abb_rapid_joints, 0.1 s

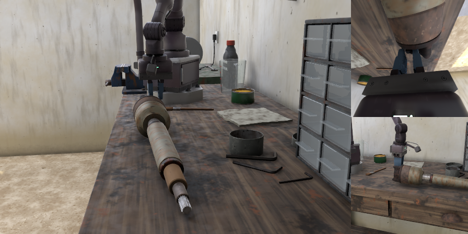R joints 56 48 -20 96 19 44 -29, 134 -406 980, -6 6 -100, -83 -56 1, 17. Camera 626 -1290 1169, -42 87 -25, 90 43 -2
MoveAbsJ [56.1,48.4,-20.1,95.8,19.1,43.8,-29.2], vmax, fine, tool0;
g_MoveTo 16.8;

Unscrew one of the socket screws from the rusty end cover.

MoveAbsJ [56.0,48.4,-20.2,95.9,19.2,43.6,-29.3], vmax, fine, tool0;
